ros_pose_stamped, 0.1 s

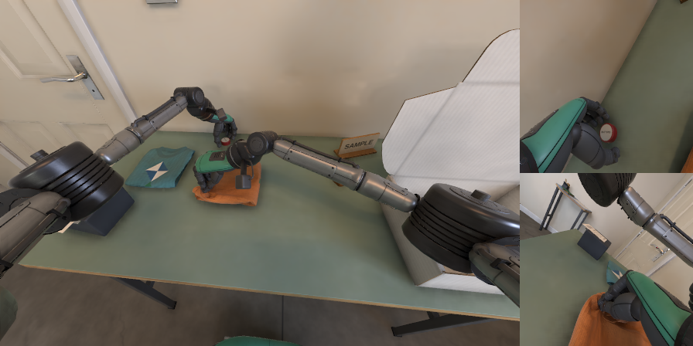R 494 202 36, 1 30 -95, 3 95 30, 0, tips 14 46 124, 22 50 126, 2 49 127, -12 47 122, -28 49 109. L 745 214 18, 0 7 -100, -87 50 4, 53, tips 15 -13 124, 21 -81 125, 4 -81 125, -13 -82 122, -27 -83 109. Base. Head 7 33. Camera 178 10 426, 70 9 -71, 11 -99 -2
right_pose: {position: {x: 0.4935, y: 0.2022, z: 0.0357}, orientation: {x: 0.016, y: 0.988, z: 0.153, w: 0.004}}
right_gripper: {position: 0.0000}
right_thumb: {thumb_x: 0.0141, thumb_y: 0.0461, thumb_z: 0.1244}
right_index: {index_x: 0.0222, index_y: 0.0503, index_z: 0.1257}
right_middle: {middle_x: 0.0024, middle_y: 0.0492, middle_z: 0.1265}
right_ring: {ring_x: -0.0124, ring_y: 0.0467, ring_z: 0.1215}
right_little: {little_x: -0.0276, little_y: 0.0487, little_z: 0.1091}
left_pose: {position: {x: 0.7446, y: 0.2136, z: 0.0177}, orientation: {x: -0.501, y: 0.865, z: 0.031, w: 0.016}}
left_gripper: {position: 0.0525}
left_thumb: {thumb_x: 0.0147, thumb_y: -0.0131, thumb_z: 0.1240}
left_index: {index_x: 0.0210, index_y: -0.0807, index_z: 0.1254}
left_middle: {middle_x: 0.0037, middle_y: -0.0806, middle_z: 0.1251}
left_ring: {ring_x: -0.0127, ring_y: -0.0817, ring_z: 0.1218}
left_little: {little_x: -0.0273, little_y: -0.0830, little_z: 0.1093}
base: {forward: 0.0000, left: 0.0000, turn_left: 0.000}
head: {pan: 0.114, tilt: 0.580}

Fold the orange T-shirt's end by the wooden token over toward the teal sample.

right_pose: {position: {x: 0.4926, y: 0.2036, z: 0.0391}, orientation: {x: 0.011, y: 0.991, z: 0.136, w: 0.005}}
right_thumb: {thumb_x: 0.0193, thumb_y: 0.0819, thumb_z: 0.1054}
right_index: {index_x: 0.0183, index_y: 0.0297, index_z: 0.1154}
right_middle: {middle_x: 0.0050, middle_y: 0.0370, middle_z: 0.1196}
right_ring: {ring_x: -0.0124, ring_y: 0.0466, ring_z: 0.1215}
right_little: {little_x: -0.0271, little_y: 0.0492, little_z: 0.1090}
left_pose: {position: {x: 0.7444, y: 0.2139, z: 0.0176}, orientation: {x: -0.501, y: 0.865, z: 0.031, w: 0.016}}
left_gripper: {position: 0.0524}
left_index: {index_x: 0.0209, index_y: -0.0803, index_z: 0.1253}
left_middle: {middle_x: 0.0037, middle_y: -0.0807, middle_z: 0.1251}
left_ring: {ring_x: -0.0127, ring_y: -0.0819, ring_z: 0.1218}
left_little: {little_x: -0.0273, little_y: -0.0832, little_z: 0.1093}
